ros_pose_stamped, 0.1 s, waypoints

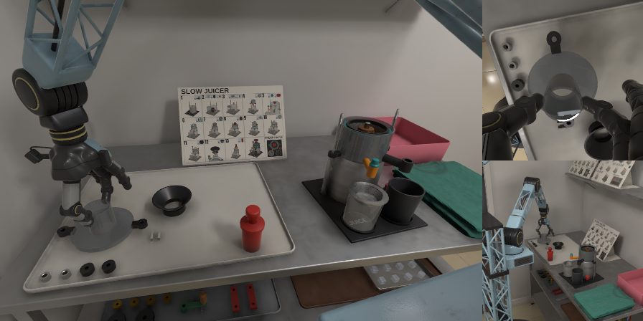R 599 538 108, 0 0 -100, 95 -31 0, 52, tips 0 -39 175, 30 95 176, 0 37 178, -30 95 176. Camera 83 333 500, 83 -24 -51, -28 -96 1
pose: {position: {x: 0.5987, y: 0.5382, z: 0.1077}, orientation: {x: -0.809, y: -0.587, z: 0.001, w: 0.002}}
gripper: {position: 0.0523}
thumb: {thumb_x: 0.0000, thumb_y: -0.0390, thumb_z: 0.1752}
index: {index_x: 0.0303, index_y: 0.0955, index_z: 0.1764}
middle: {middle_x: 0.0000, middle_y: 0.0366, middle_z: 0.1776}
ring: {ring_x: -0.0303, ring_y: 0.0954, ring_z: 0.1763}

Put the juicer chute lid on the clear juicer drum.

pose: {position: {x: 0.5986, y: 0.4962, z: 0.1354}, orientation: {x: -0.809, y: -0.587, z: 0.002, w: 0.003}}
gripper: {position: 0.0372}
thumb: {thumb_x: 0.0000, thumb_y: -0.0170, thumb_z: 0.1692}
index: {index_x: 0.0303, index_y: 0.0954, index_z: 0.1764}
middle: {middle_x: 0.0000, middle_y: 0.0025, middle_z: 0.1665}
ring: {ring_x: -0.0303, ring_y: 0.0950, ring_z: 0.1765}
